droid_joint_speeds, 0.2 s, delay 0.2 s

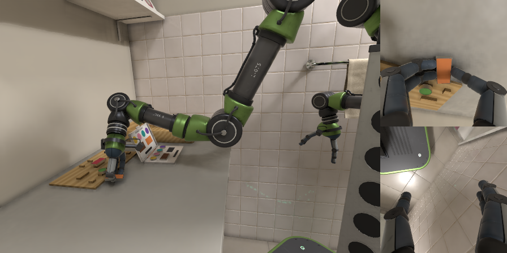R joints 4 -47 136 -1 -110 -4, 175 -226 738, 31 0 -95, 95 0 31, 126, tips 0 -75 146, 12 74 147, -12 74 147. L joints 43 19 89 -44 -109 -82, 392 624 804, 6 14 -99, -88 47 2, 23, tips 0 21 129, 12 -20 131, -12 -19 131. Torso joints 560. Base. Camera -248 741 1130, 81 -52 -26, -56 -83 -5

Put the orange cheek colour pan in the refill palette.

[0.00, 0.00, 0.00, 0.00, 0.00, 0.00, 0.00, 0.000, 0.000, 0.000, 0.000, 0.000, 0.000, 0.000, 0.000, 0.000, 0.01, 0.03, 0.13, -0.04, -0.11, -0.13, 0.93, 0.000, 0.000, 0.000, 0.000, 0.000, 0.000, 0.000, 0.000, 0.000, 0.000, 0.000, 0.000, 0.00]
